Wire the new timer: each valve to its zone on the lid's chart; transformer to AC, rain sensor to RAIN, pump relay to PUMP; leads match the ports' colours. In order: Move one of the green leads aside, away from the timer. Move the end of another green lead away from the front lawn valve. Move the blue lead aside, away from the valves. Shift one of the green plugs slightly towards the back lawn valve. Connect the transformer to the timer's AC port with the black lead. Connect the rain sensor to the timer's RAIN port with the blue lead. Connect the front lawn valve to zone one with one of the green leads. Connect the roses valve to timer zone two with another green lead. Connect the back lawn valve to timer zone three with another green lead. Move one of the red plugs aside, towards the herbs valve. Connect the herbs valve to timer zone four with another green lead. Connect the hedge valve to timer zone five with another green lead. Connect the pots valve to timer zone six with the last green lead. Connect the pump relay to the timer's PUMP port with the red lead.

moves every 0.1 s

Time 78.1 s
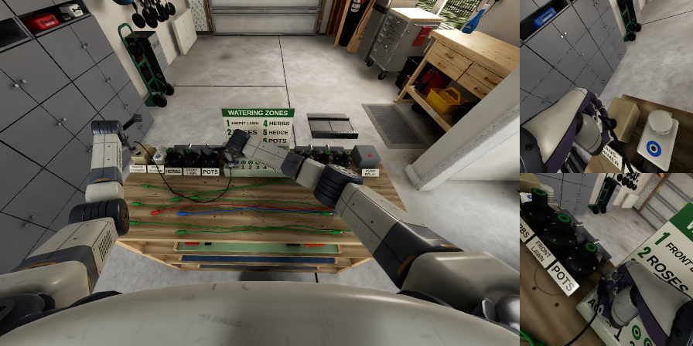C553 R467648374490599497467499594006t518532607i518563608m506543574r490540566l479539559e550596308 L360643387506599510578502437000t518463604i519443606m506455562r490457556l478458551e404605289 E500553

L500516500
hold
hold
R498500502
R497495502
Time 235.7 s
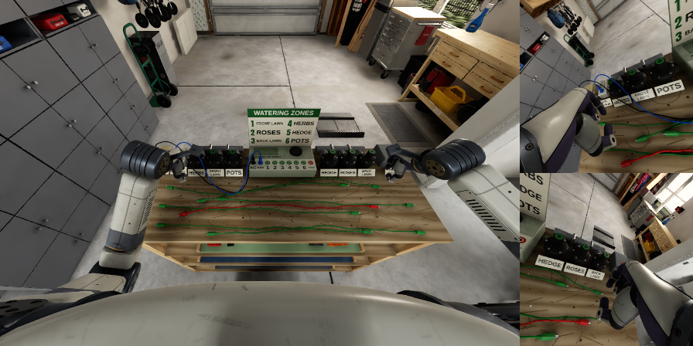C553 R610622337500600501535499594010t518529606i518565607m506543574r490540566l479539559e635588237 L434622337499600502532502405010t517471606i518436607m506457574r490460566l479461560e411627258 E500553

R480509515496496484500 L474509511498508516500
R480511514496496483500 L474510510498509517500
R482512513496496483500 L476510509499509517500
R483514512495496483500 L477512508499509518500
R483515512495496482500 L477514508498509518500
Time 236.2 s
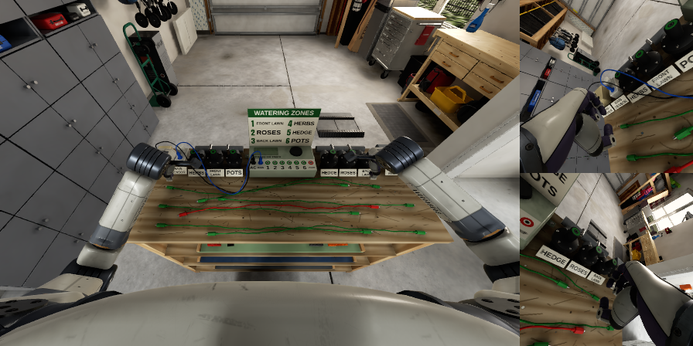C554 R603627343527596495529497596010t518529606i518565607m506543574r490540566l479539559e628596254 L422626341472596501518506402010t517471606i518436607m506457574r490460566l479461560e400621257 E500553

R484517511496496482500 L478516509498509518500
R485519511496496483500 L479517509499509517500
R487520509496496483500 L481518507499509517500
R489521508495496483500 L483520506498509518500
R491522506495496483500 L485523505498509518500
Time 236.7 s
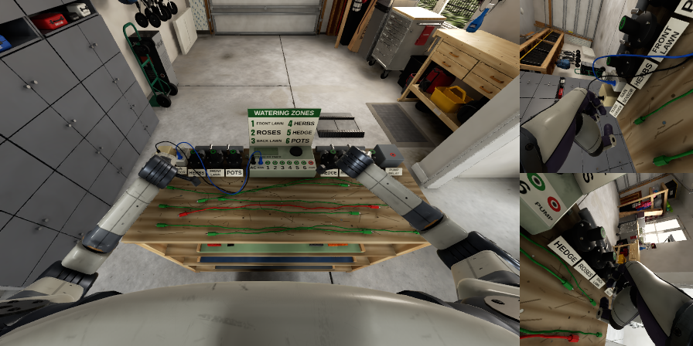C554 R597637349558581490520498598010t518529606i518565607m506543574r490540566l479539559e618604265 L410636346441581505498505400010t517471606i518436607m506457574r490460566l479461560e392616253 E500553

R492524506496496483500 L487525505499509517500
R494525504496496483500 L490526504499509517500
R495525503496496484500 L493527503499508516500e496498497
R497523502497497488500 L496527501499506512500
R498521501498498493500 L498523501499504507500
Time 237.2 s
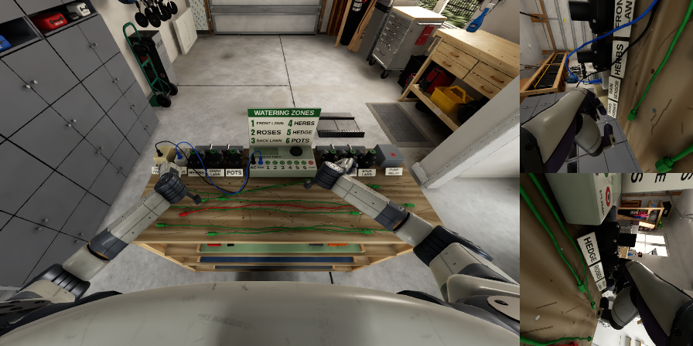C554 R595648350578562489514500599010t518529606i518565607m506543574r490540566l479539559e610609270 L405648348423563513484500401010t517471606i518436607m506457574r490460566l479461560e390615251 E500553

R499513500 L500514500
L500505500500500501500
hold
L500500500
R500501500 L500501500
R500508500e501499500 L499508500
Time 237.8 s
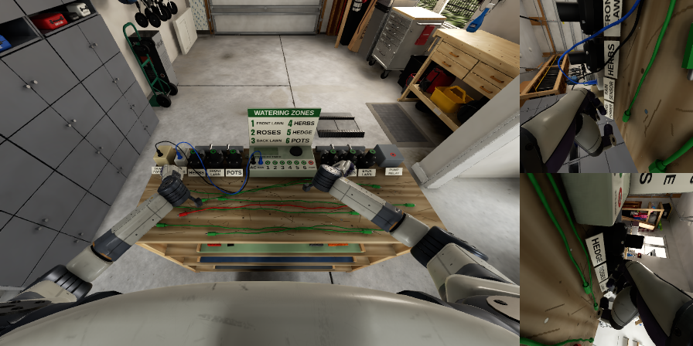C554 R595651350578561490513500599010t518529606i518565607m506543574r490540566l479539559e609610270 L405651348422562513483500401010t517471606i518436607m506457574r490460566l479461560e390616250 E500553

R500515500 L498515500
R500518500500499501500 L499519500
R499518500 L500519500
R500515500 L500516500
R500513500 L500512500
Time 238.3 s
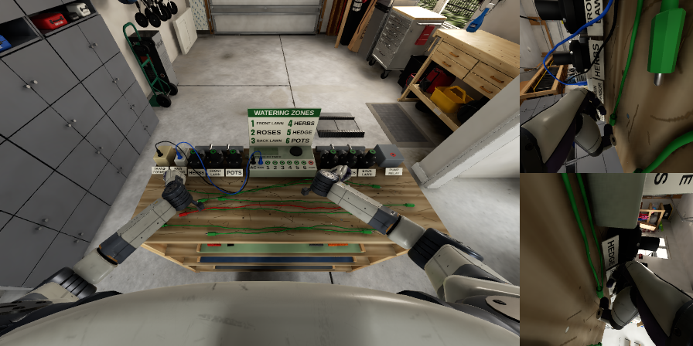C554 R595659350578562490512500599010t518529606i518565607m506543574r490540566l479539559e607612269 L404659348422562513483500401010t517471606i518436607m506457574r490460566l479461560e392618249 E500553

R500510500 L500509500
R500508500t500505500i500495500 L500508500t500495500i500505500
R500506500 L500507500
R500505500 L500506500
R500505499500500500500i501495500 L500505500500500500500i501505500
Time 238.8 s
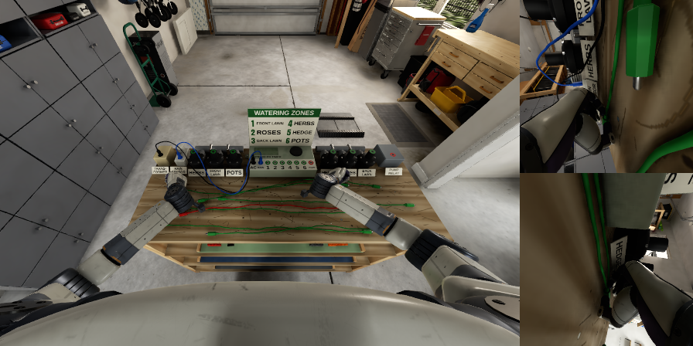C553 R595662351578562491513499599005t517533606i518563608m506543574r490540566l479539559e606613270 L404662348422562513483500401004t517467606i518439608m506457574r490460566l479461560e394619249 E500553

hold
Rt501502500i501495500 Lt501502500
Rt501502500i501494500 L500505499t502491495i502510495m500500498r500500499l500500499
Rt501500500i500499499 Lt503479487i504519487m500500497r500500497l501500497
Rt501510495i502488494m500500498r500500499l500500499 Lt504472480i506525479m500500497
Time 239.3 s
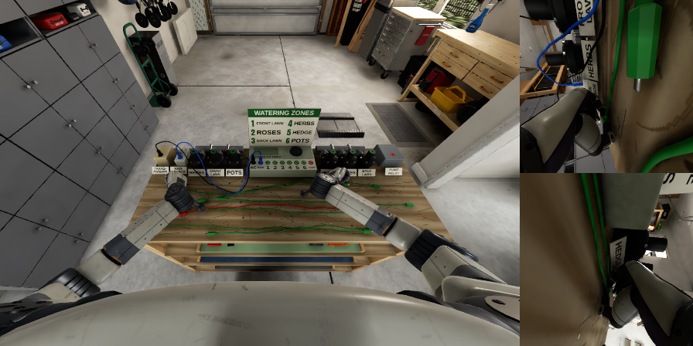C553 R595662351578562491513499599002t517534606i518561609m506543574r490540566l479539559e606613270 L404662349422562514483501401002t517466606i518441608m507457573r490460565l478461559e394619249 E500553

Rt503521486i505478485m501500497r500500497l500500497 Lm500500497r500500497l501499497
Rt505527480i507472479m501500497 Lt505472479i507527478m500500497r500500497l501499497
Rm500500497r500500497 Lm500500497
Rm500500497r500500497l501501498 Lm500500497r500500497l500500498
R500504499i507472478m500500497l501501498 L500503498
